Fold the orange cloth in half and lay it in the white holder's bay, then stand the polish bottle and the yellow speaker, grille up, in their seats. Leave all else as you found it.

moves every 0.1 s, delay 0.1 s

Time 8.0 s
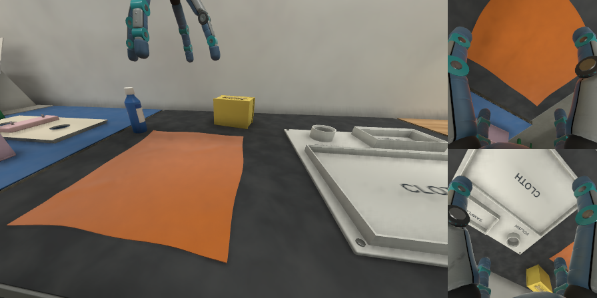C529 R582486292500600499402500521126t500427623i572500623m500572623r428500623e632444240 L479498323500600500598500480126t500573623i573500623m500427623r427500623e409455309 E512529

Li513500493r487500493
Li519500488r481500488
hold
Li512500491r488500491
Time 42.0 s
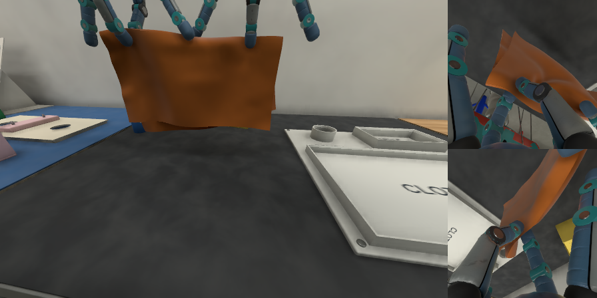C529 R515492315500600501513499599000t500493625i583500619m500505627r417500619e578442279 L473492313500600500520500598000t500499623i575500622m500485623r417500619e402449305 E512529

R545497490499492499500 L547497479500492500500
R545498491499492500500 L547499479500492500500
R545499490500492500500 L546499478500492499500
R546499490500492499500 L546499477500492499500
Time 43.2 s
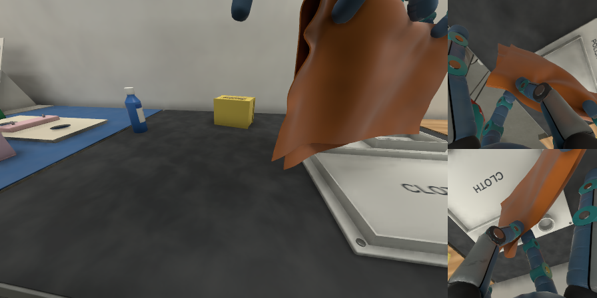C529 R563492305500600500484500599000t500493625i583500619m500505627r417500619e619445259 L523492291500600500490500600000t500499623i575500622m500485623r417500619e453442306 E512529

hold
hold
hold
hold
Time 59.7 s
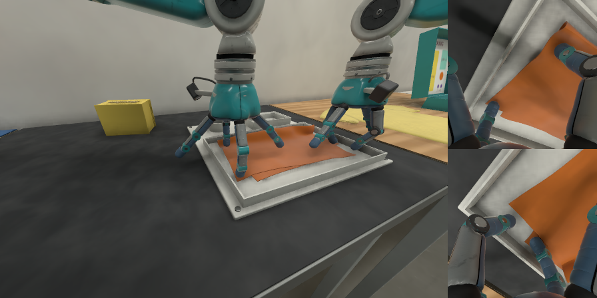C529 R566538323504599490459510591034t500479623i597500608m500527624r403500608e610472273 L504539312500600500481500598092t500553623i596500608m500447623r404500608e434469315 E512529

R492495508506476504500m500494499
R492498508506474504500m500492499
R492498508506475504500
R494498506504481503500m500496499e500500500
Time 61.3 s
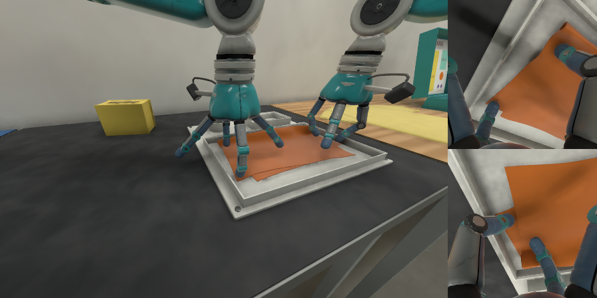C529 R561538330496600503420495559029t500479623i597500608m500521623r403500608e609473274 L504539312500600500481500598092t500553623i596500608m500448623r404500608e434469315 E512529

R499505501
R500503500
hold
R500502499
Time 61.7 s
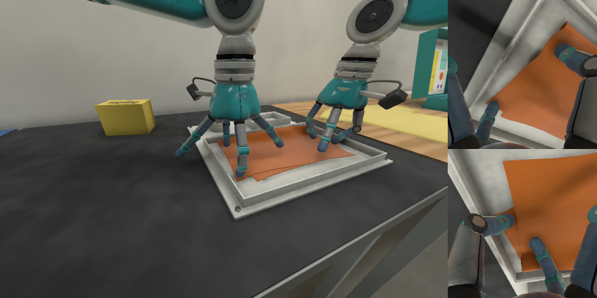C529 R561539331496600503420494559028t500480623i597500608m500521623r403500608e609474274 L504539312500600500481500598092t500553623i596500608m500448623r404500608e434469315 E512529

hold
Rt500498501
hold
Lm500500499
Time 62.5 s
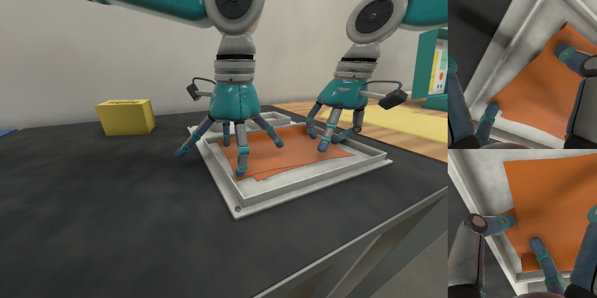C529 R561539331496600503420495559028t500480623i597500608m500521623r403500608e609474274 L504539312500600501481499598092t500553623i596500608m500447623r404500608e434469315 E512529

Lt500499500
R500499500500500500500t500497501
R500501500499500499500t500496501
R500502499498500497500
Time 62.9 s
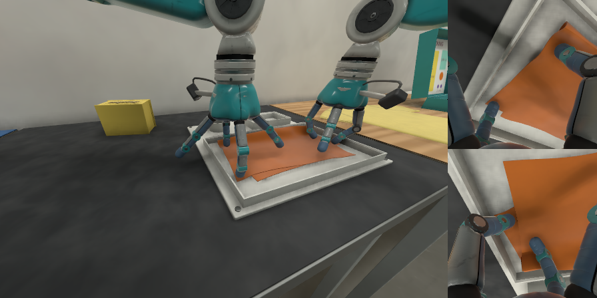C529 R561539331496600503420495559029t500479623i597500608m500521623r403500608e608474274 L504539312500600500481500598092t500552623i596500608m500447623r404500608e434469315 E512529

hold
R500502499 Lt500500501
L500502499
hold
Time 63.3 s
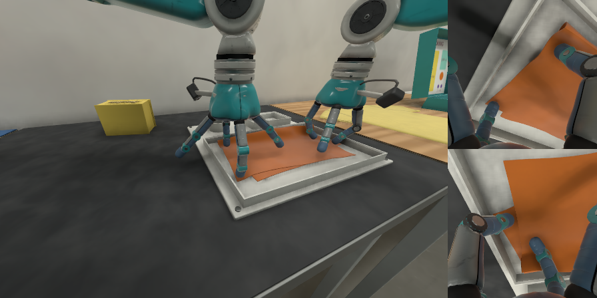C529 R561539331499600501420498559029t500478623i597500608m500521623r403500608e607474275 L504539312500600500481500598092t500553623i596500608m500447623r404500608e434469315 E512529

hold
R500501498500504500500t500496501m500502500
R501501497500507500500t500494501m500504500 Lm500501500
R501502497500508500500m500505500
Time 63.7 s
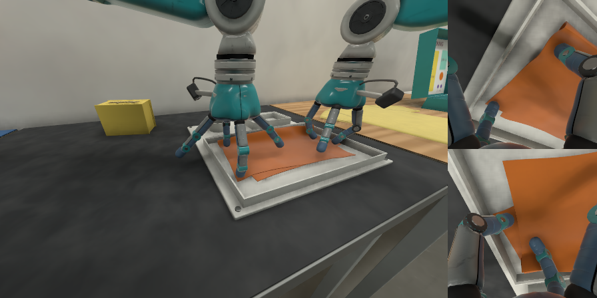C529 R561539330499600502422498562031t500477623i597500608m500522623r403500608e607474275 L504539312500600501481499598092t500552624i596500608m500447623r404500608e434469315 E512529

R501502497500508500500t500493501m500506500
R501501496500507500500t500493502m500506501
R501501496500507500500t500491502m500506501 Lt500500499
R501501497500507501500t500492501m500505500
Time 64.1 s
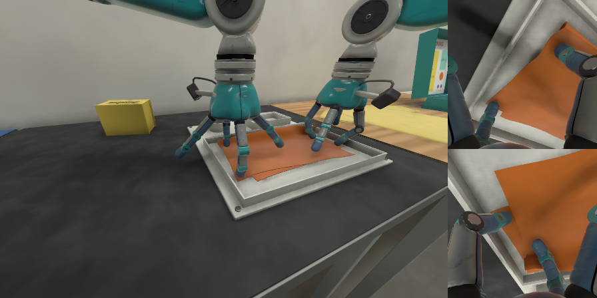C529 R561539329499600502429498570040t500474623i597500608m500527623r403500608e608474274 L504539312500600501481499598092t500553624i596500608m500447623r404500608e434469315 E512529

R501502497499506501500t500491501m500506500
R501502496499506500500t500492501m500503500
R501502496500505500500t500493501m500500501
R501502497500503500500t500498500m500499500 Lt500499501
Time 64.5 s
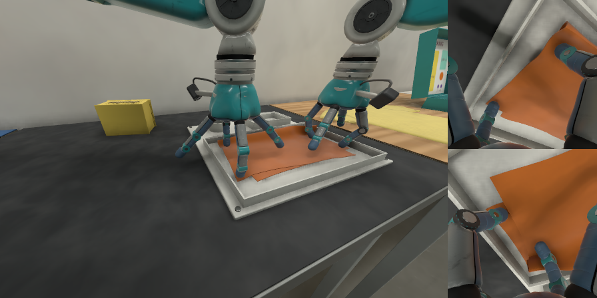C529 R561539328499600501435499576050t500468623i597500608m500532623r403500608e609474274 L504539312500600500481500598092t500553622i596500608m500447623r404500608e434469315 E512529

Rt500506499i499500501m500493498r501500501
Rt500511497i496500503m500487496r504500504
Rt500512496i494500505m500486495r506500505
Rt500508498m500491497r506500505
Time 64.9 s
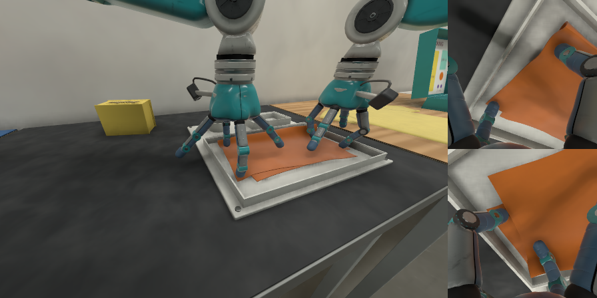C529 R561540328499600501437499578035t500475621i594500610m500523621r405500610e609474274 L504539312500600500481500598092t500553623i596500608m500447623r404500608e434469315 E512529

R500499500t500503500i495500504m500498500r505500504
Rt500499502i495500504m500502502r505500504
Ri494500504m500504503
Ri497500502r501500500
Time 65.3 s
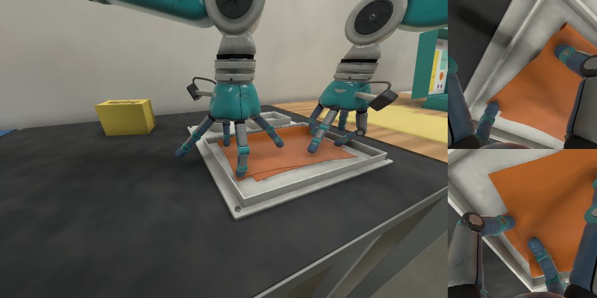C529 R561540328499600501437499577026t500480621i589500615m500519620r411500615e609474274 L504539312500600500481499598092t500552623i596500608m500447623r404500608e434469315 E512529

Rt500499501i500500499r498500498
Rt500499501m500502501r496500497 Lm500501501
Rt500498501i504500497m500503501r494500495
R500497499i504500497r494500495
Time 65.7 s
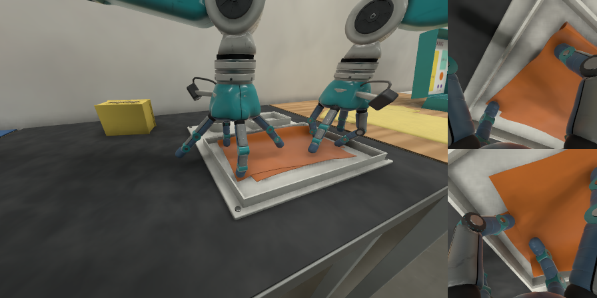C529 R561540328499600501437499577028t500479622i587500615m500521621r412500616e609474274 L504539312500600500481500598092t500552623i596500608m500447623r404500608e434469315 E512529

R500493499t500500501i505500497m500500501r495500496
R501489497500497500500t500505499i502500499m500493498r496500497
R503486494499492499500t500510496i497500503m500486494r499500499 Lm500501500
R506486489497484499500t500501501i504500496m500500501r495500496
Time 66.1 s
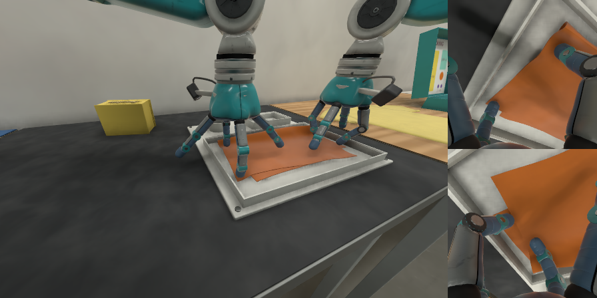C529 R562537327499600501434499575024t500481622i592500612m500519621r408500612e610472273 L504539312500600500481500598092t500552623i596500608m500447624r404500608e434469315 E512529

R507489485496478499500t500500502m500501503
R509492482495474499500t500495502m500506503e508491494
R510493480494472499500t500504498i503500498m500494497r500500499e508492494
R510493480493471499500t500501501i504500496m500499501r499500499
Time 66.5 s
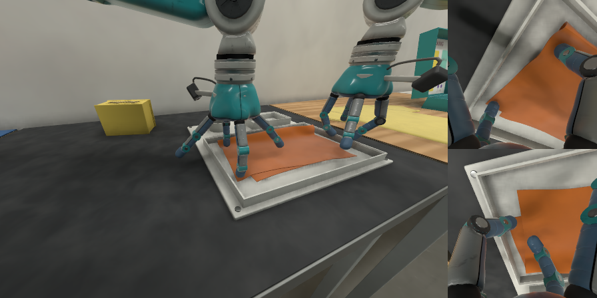C529 R565533321501600495413504549023t500482622i592500612m500518622r405500609e613469270 L504539312500600500481500598092t500552623i596500608m500447623r404500608e434469315 E512529

R510493479493471500500t500504499i503500497m500495498r501500500 Lt500500501
R510493480493471501500t500507497i499500501m500490496r503500503 Lt500500501
R510493480493472502500t500499501i502500499m500502501r499500499 Lt500501500
R510494480492472502500t500501500i500500501m500498500r499500500
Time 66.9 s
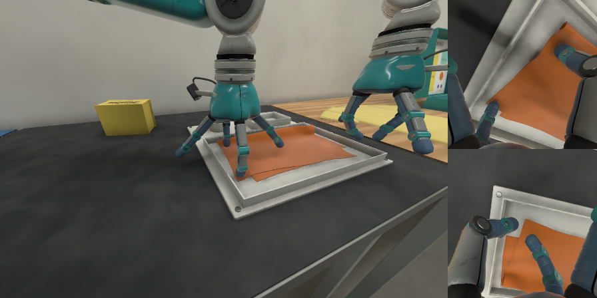C529 R569530312505599486400506507009t500488620i595500610m500510619r406500610e618468267 L504539312500600501481499598092t500552624i596500608m500447623r404500608e434469315 E512529

R510495481493473502500t500496503i501500499m500507504r498500498
R508497484494477502500m500504502
R506501487495483502500 Lt500499500m500501500
R503504492497490501500t500499500 Lt500499500
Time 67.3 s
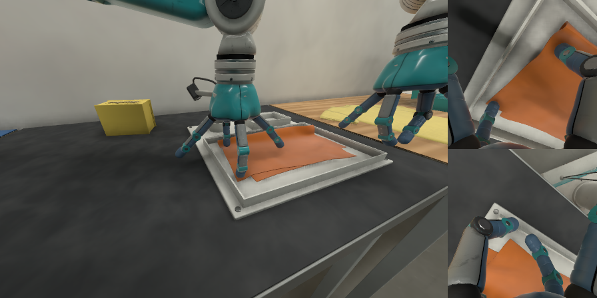C529 R573529304508597479404501471018t500484623i596500609m500515623r404500609e620468265 L504539312500600500481500598092t500553623i596500608m500448623r404500608e434469315 E512529

R502504497499496501500
hold
R500500500500500500500
hold
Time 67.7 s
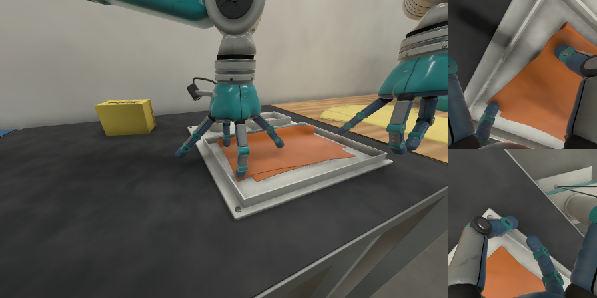C529 R574531303508597478406499465019t500484623i596500609m500516623r404500608e621469264 L504539312500600500481500598092t500553623i596500608m500447623r404500608e434469315 E512529

hold
R500500499
R500507498
R500514497
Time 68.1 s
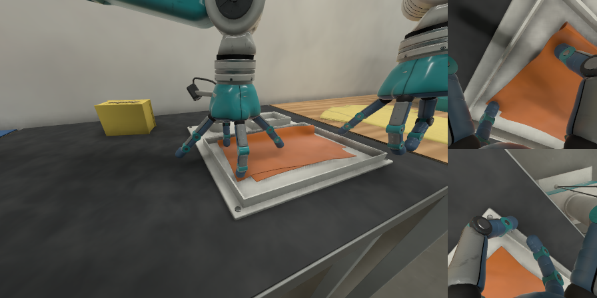C529 R574532303508597478406500465019t500484623i596500609m500516623r403500608e621470264 L504539312500600500481500598092t500552623i596500608m500447623r404500608e434469315 E512529

R499514497
R499511498
R500506499
R500503500
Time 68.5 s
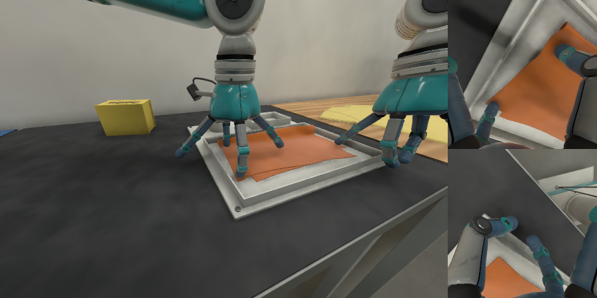C529 R574537302508597478406500465019t500484623i596500609m500516623r403500608e621473264 L504539312500600500481500598092t500553623i596500608m500447623r404500608e434469315 E512529

R500501500 Lt500500501
R500501500
R500501499
Rr501500501
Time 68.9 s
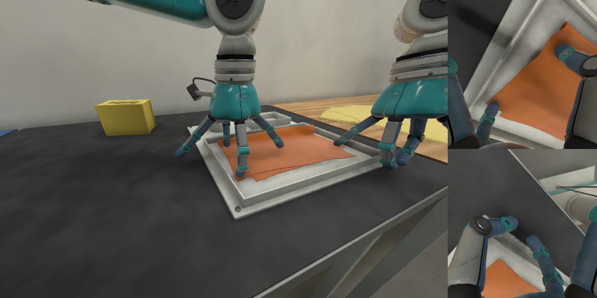C529 R574538302508597478406500465019t500484623i596500609m500516623r403500607e621473264 L504539312500600501481499598092t500553624i596500608m500447623r404500608e434469315 E512529

hold
R500500500r502500502
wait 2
R500500497r503500503 Lt500500499
R501500494
R501500493
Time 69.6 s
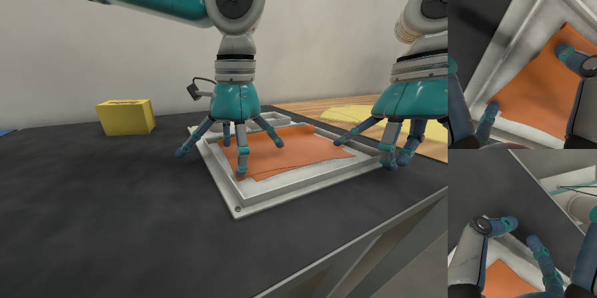C529 R574538301508597479406500465019t500484623i596500609m500516623r402500607e622473264 L504539312500600501481499598092t500553623i596500608m500447623r404500608e434469315 E512529

R501500493r504500504 Lm500502501
R501500493
R501500493r505500504 Lt500500501
R501500493
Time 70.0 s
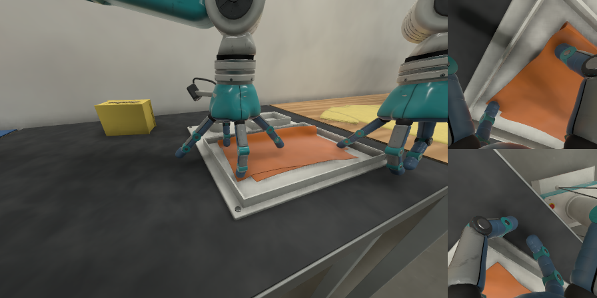C529 R574538299508597479406500465019t500484623i596500609m500516623r402500607e623473262 L504539312500600500481500598092t500553622i596500608m500448623r404500608e434469315 E512529

R501500493r505500504 Lt500499501
R502500493r505500504
R501500493 Lm500501500
R501500495r506500505
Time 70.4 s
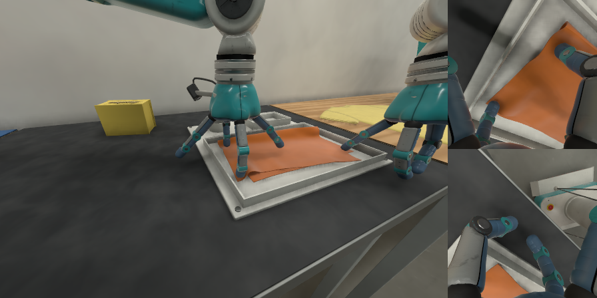C529 R575538296508597479406500465019t500484623i596500609m500516623r403500607e625473261 L504539312500600500481500598092t500553623i596500608m500448623r404500608e434469315 E512529

hold
R500500499
hold
hold
R500500497r506500505
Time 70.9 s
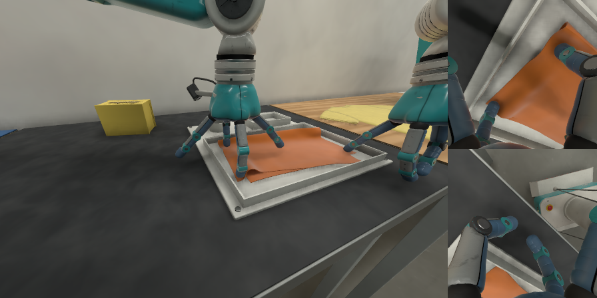C529 R575538295508597479406500465019t500484623i596500609m500516623r403500608e625473260 L504539312500600500481500598092t500553623i596500608m500447623r404500608e434469315 E512529

R500500495
R500500494 Lt500499500
R501500493r506500506
R501500493
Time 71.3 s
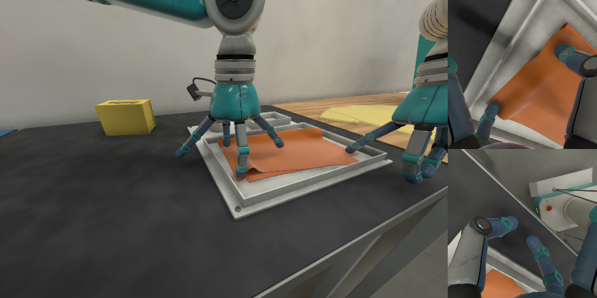C529 R575538293508597479406500465019t500484623i596500609m500516623r403500608e626472259 L504539312500600500481500598092t500552623i596500608m500447623r404500608e434469315 E512529

R500500493
R500500494
R500500494
Rr506500505
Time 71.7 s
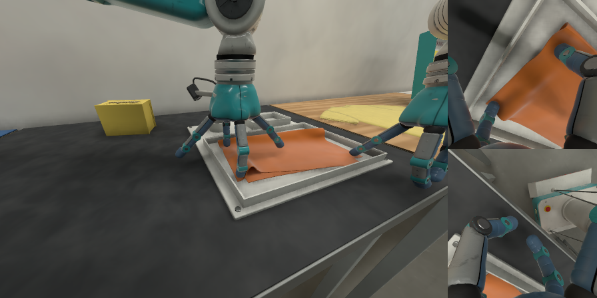C529 R575538291508597479406500465019t500484623i596500609m500516623r404500609e627472258 L504539312500600500481500598092t500552623i596500608m500447623r404500608e434469315 E512529

hold
Rr506500505
hold
L499501500
L499496500
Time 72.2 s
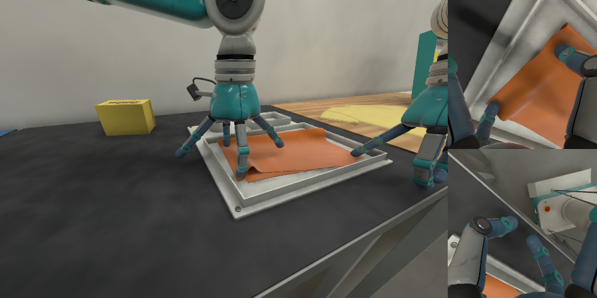C529 R575538291508597479406500465019t500484623i596500609m500516623r404500609e627472258 L504539312500600500481500598092t500552623i596500608m500447623r404500608e434469315 E512529

Rr506500504 L500490499t500496500m500505500
L503482499t500489500m500512500
Rr505500504 L506478499499499501500
L517483500499497503500t500492500m500512500
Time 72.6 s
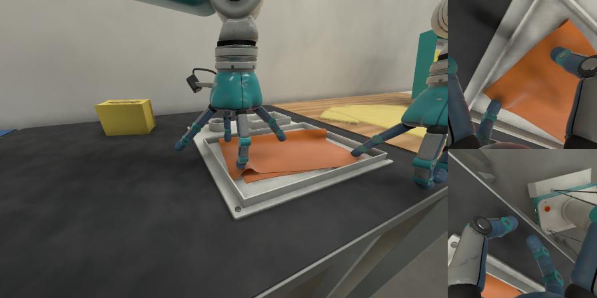C529 R575538291508597479406500465019t500484623i596500609m500516623r405500609e627472258 L505533312499600500480500598074t500543623i596500608m500456623r404500608e435466314 E512529

L528491500498496505500t500493500m500512500
L535495500498495507500t500489500m500511500
Rr504500503 L536497501498494507500t500496500m500505499r500500501
L537498501498494507500t500490498i498500502m500513496r502500502
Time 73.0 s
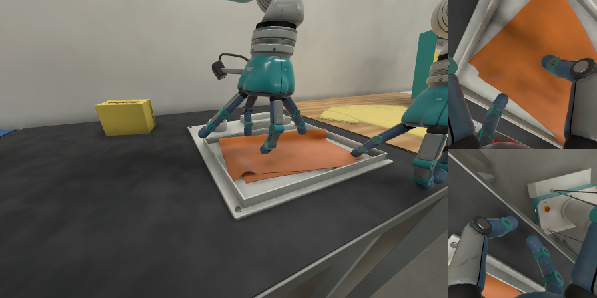C529 R575538291508597479406500465019t500484623i596500609m500516623r405500609e627472258 L519531313491599496473501596053t500534623i596500608m500468623r404500608e453466312 E512529

L536498501498494507500t500498500i500500499m500501500r500500501
L534500501499494506500t500494499i499500501m500507499r501500501
L528503502500495505500t500500501i501500499m500497502r499500499
Rr503500503 L517509503500497503500t500496499i501500499m500505499r501500500
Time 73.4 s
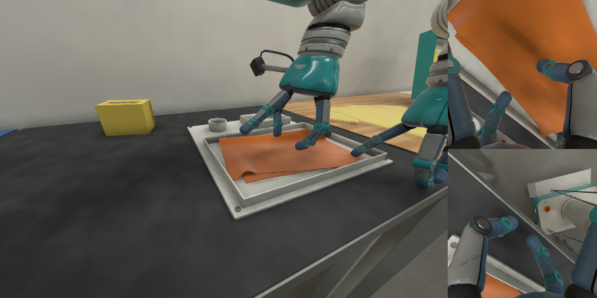C529 R575538291508597479407500464019t500484623i596500609m500516623r404500609e627472258 L533531313482598492465501594042t500529623i594500610m500473622r405500610e472469303 E512529

L507513505t500501501i502500498m500497501r498500498
R500501499 L500511507i502500498r497500497
L497505509r497500497
L496502510i503500497r497500497
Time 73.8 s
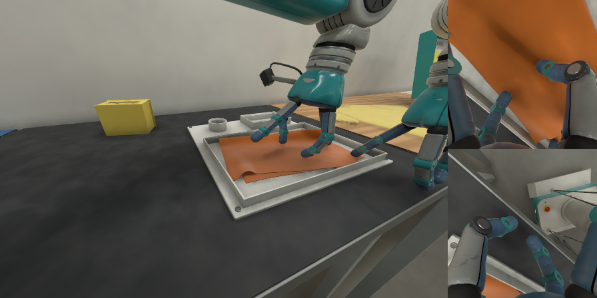C529 R575538291508597479407500464019t500484623i596500609m500516623r404500608e627472258 L534536316481598492464500593045t500530623i594500610m500471623r406500611e475472301 E512529

L496501511
L497501510
L497501510
L496501510
